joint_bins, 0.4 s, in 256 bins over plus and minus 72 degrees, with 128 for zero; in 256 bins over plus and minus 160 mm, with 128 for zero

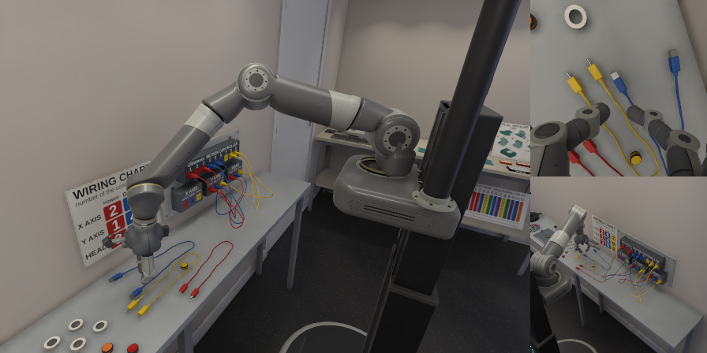R joints -17 71 29 73 -59 46 83, 634 384 903, 13 5 -99, 84 -54 8, 21, tips 0 -23 176, 30 125 157, 0 21 178, -30 125 157. Torso joints 951. Base. Camera 68 831 1523, 36 -84 -41, -91 -42 6

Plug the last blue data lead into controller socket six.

128 136 134 111 126 147 70 35 128 128 128 128 128 128 128 128 128 128 128 128 128 128 128 128
